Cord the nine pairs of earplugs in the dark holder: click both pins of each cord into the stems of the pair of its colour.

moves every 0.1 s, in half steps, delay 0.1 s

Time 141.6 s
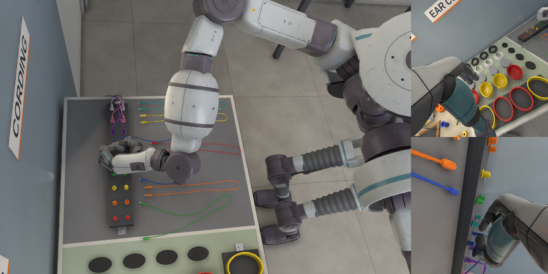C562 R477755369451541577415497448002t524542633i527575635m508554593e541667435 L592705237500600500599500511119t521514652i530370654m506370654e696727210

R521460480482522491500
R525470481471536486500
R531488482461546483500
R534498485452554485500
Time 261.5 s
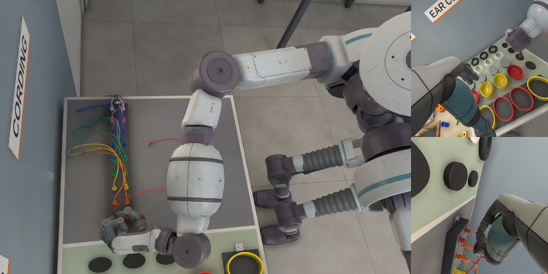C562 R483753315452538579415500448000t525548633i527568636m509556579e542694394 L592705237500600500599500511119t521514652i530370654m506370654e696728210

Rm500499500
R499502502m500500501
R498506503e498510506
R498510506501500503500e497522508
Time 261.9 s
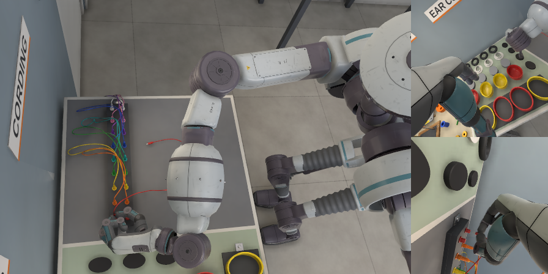C562 R483753315452538579415500448000t524547633i528568636m509556579e542695394 L593705237500600500599500511119t521514652i530370654m506370654e696728210

R499512504e498528511
R500508500e499524504
R501504498m500499501e501514503
R501504498t501504498
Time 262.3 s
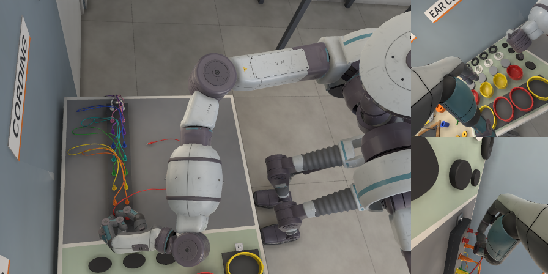C562 R483754316451537579415499448000t524547633i528568636m509556580e542700395 L593705237500600500599500511119t521514652i530370654m506370654e696727210

Rt501505498i501495497m500500499
Rt502506497i501494496
Rt502507497i501493496
R501500498
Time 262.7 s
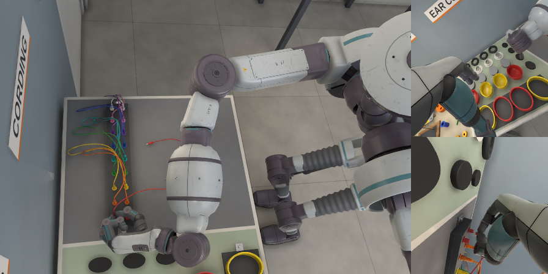C562 R483755316451537579415499448000t524547633i527568636m509556579e542700395 L593705237500600500599500511119t521514652i530370654m506370654e696727210

R500496500
R499496497t501506497i501494496
R498496496t501504498i501496497m500500499
Rt501503499i501497498m501500500
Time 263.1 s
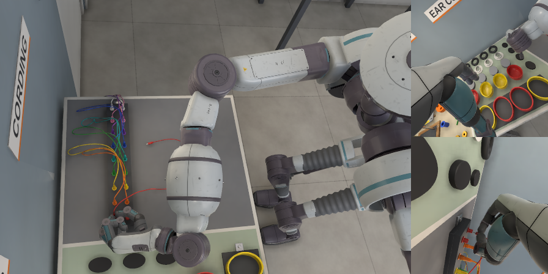C562 R483754315451537579415499448000t524548633i527568636m509556579e542699395 L592705237500600500599500511119t521514652i530370654m506370654e696727210

Rm500500501
hold
hold
R499502502498500503500
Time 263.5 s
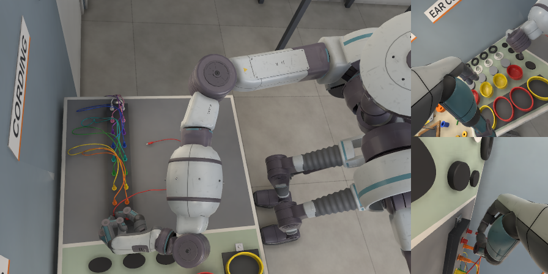C562 R483754315451537579415499448000t524548633i528568636m509556580e542699395 L592705237500600500599500511119t521514652i530370654m506370654e696727210

R501502503497500505500
R501506503
R502506501
hold
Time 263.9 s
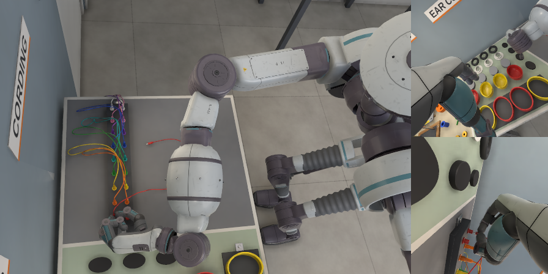C562 R483754316450537578415496448000t524548633i528568636m509556580e542700395 L593705237500600500599500511119t521514652i530370654m506370654e696727210

Rt501503498i500495497
Rt501504498
Rt501505498i501494497m500500499
Rt502508496i502491495m500499500
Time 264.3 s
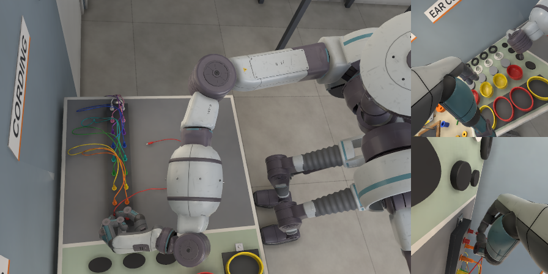C562 R483755316450537578415496448000t524547633i527568636m509556580e542700395 L593705237500600500599500511119t521514652i530370654m506370654e696727210

Rt503516491i503484490m500499502
R498504499t505525484i506476483m500500502
R501506498t505526483i505475481m500501500e500514500
R501510498t505527483i505475481e499524504
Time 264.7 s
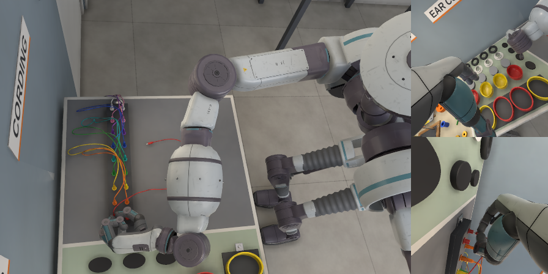C562 R483755316450537578415496448000t524548633i528568636m509555581e542701395 L593705237500600500599500511119t521514652i530370654m506370654e696727210

R501514498m500500498e501530503
R502520497e502530501
R502524497t506526483m500500499e503526499
R503528495
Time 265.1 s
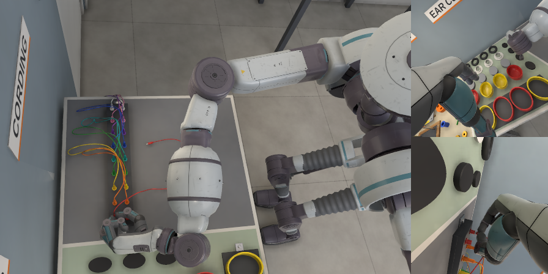C562 R483756315450537578415496448000t523549633i527568636m509556579e542706396 L593705237499600500599501511119t521514652i530370654m506370654e696728210

hold
hold
R502522497
hold
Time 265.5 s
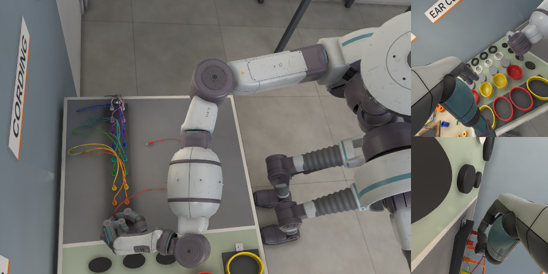C562 R483756315450537578415495448000t522549633i527568636m509556579e542706396 L593705237499600500599501511119t521514652i530370654m506370654e696728210

R501520498t505520488i505479486
R501510498t502507496i502492496
R500502500t500499500i500500501
R500500500i500501500
Rt500499500
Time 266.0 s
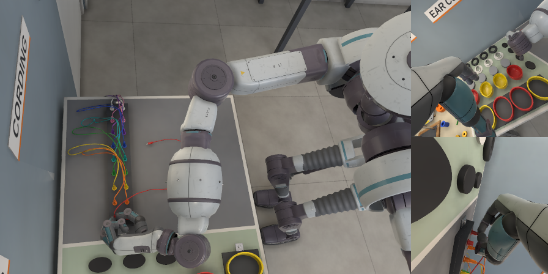C562 R483756315450537578415496448000t522548633i528568637m509556579e542705396 L593705237500600500599500511119t521514652i530370654m506370654e696728210

R502498501t500499500i499502500
R502496501t500496500i499504500
R503484495t501494500i499507499m500499504
R507470493498502499500t501496500m500500507
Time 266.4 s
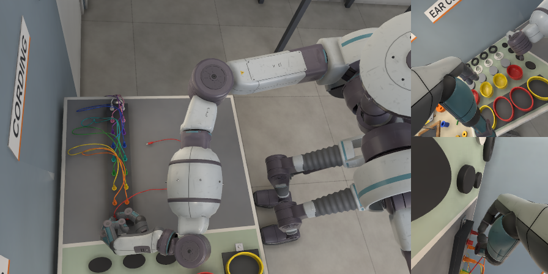C562 R483756315451537578415496448000t522546633i527571636m509556579e542705396 L593705237500600500599500511119t521514652i530370654m506370654e696728210

R513456499492508494500t502498500i500502499m500500507
R515454513482518491500m500500508
R517468540471534486500m500499506e493484524
R519488566459548482500m500499506e489480541
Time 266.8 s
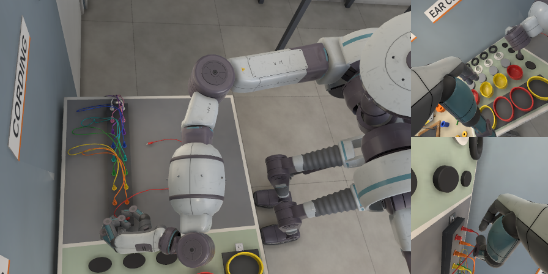C562 R487748316459547579410496456002t524542633i527575635m509555588e541701398 L593705237500600500599500511119t521514652i530370654m506370654e696728210

R519496583451556484500m500500503e485466562
R522498589446560488500m500500502e485452584
R525498592442562493500e487442595
R529498594441564499500e492438613
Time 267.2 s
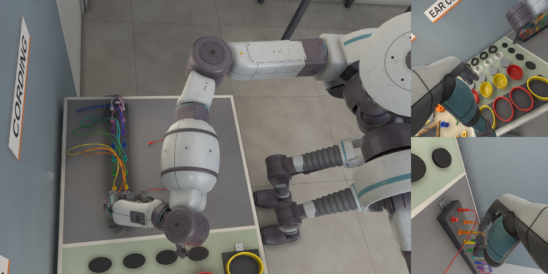C562 R493748332494576565400496495002t524542633i527575635m509554593e538692414 L592705237500600500599500511119t521514652i530370654m506370654e696728210

R530500595441564506500e499434624
R531500598443564513500e508426628
R532500596444562518500e518420628
R535502596447562522500e530412621
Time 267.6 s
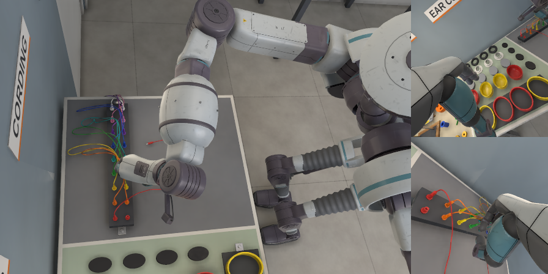C562 R500749350508596527408497539002t524542633i527575635m509554593e539677440 L592705237499600500599500511119t521514652i530370654m506370654e696728210

R539510593449564529500e531440612
R538510591455564535500e528478605
R537522585462558535500
R533528577469552535500e518514567
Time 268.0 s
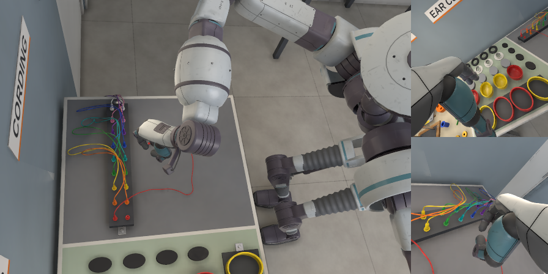C562 R507751367489599492434499575002t524542633i527575635m509554593e545671462 L593705237499600500599501511119t521514652i530370654m506370654e696728210

R527532564478546533500e512498532
R524534550483538529500e506502516
R516538530491524518500e498518506
R506534513497512508500e492522497
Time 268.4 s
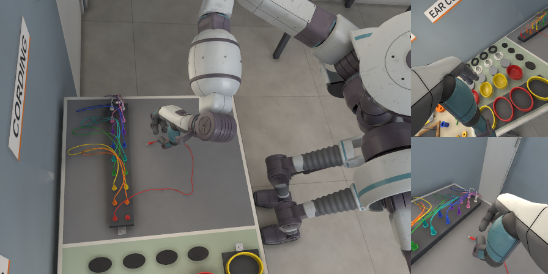C562 R511757379463591483460501592002t524542633i527575635m509554593e547673468 L593705237500600500599500511119t521514652i530370654m506370654e696728210

R499524504
R501510503502502501500
R502500501
R501500498500500500500
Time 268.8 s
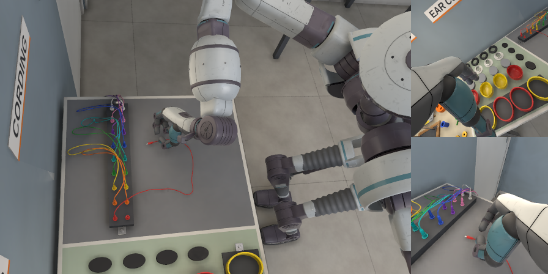C562 R511761380460590484463500593002t524542633i527575635m509554593e546675468 L592705237500600500599500511119t521514652i530370654m506370654e696728210

hold
R491502496
R482504495
R475510491
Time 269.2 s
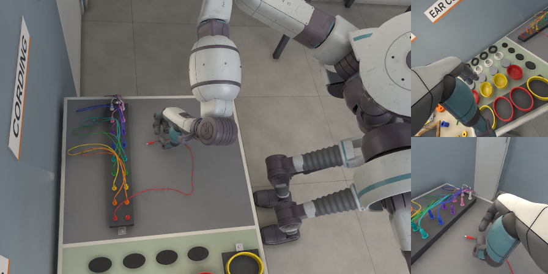C562 R510761379461591484463500593002t524542633i527575635m509554593e546675467 L593705237500600500599500511119t521514652i530370654m506370654e696728210

R475516491
R483524493
R492526497
R498524499
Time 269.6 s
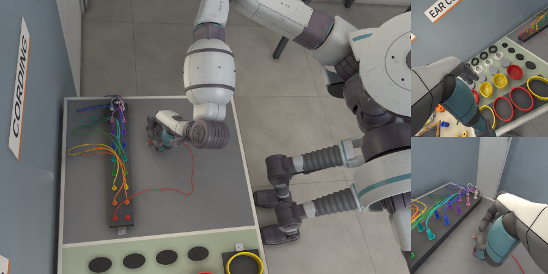C562 R506765378461591484463500593002t524542633i527575635m509554593e545678465 L592705237500600500599500511119t521514652i530370654m506370654e696728210

R500516500t500501500i500498500
R500510500t500505500i500495500
R500506500
Rt500504500i501495500
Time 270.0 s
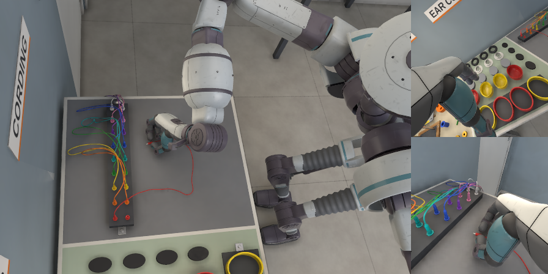C562 R506768378461591484463500593000t524545633i527572635m509554593e544679464 L593705237500600500599500511119t521514652i530370654m506370654e696728210

Rt500503500i501495500
Rt500503500i501495500
Rt500498500i500499500
Rt500501499i500498498m500500499
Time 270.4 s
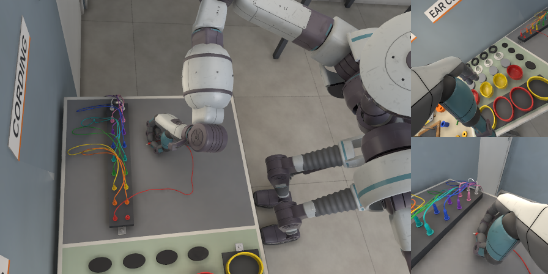C562 R506768378461591484463500593000t525547634i528568636m509554593e544679465 L593705237500600500599500511119t521514652i530370654m506370654e696728210

Rt500503498i500497497m500500496
R500500500t500506497i501495496
R500492500t500507497i501494497m500500496
R500480500501498498500t500505498i501495498m500500496
